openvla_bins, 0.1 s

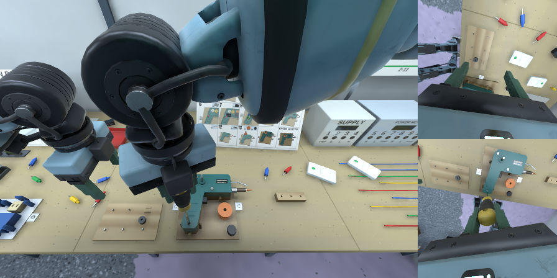R -50 91 276, 0 70 72, 92 -29 28, 31. L -235 87 364, 0 71 70, -1 -70 71, 80. Base. Head 0 45. Camera 497, 0 -71 -71

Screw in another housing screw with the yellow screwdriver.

128 128 128 129 157 159 1 128 128 128 128 128 128 185 128 128 128 128 128
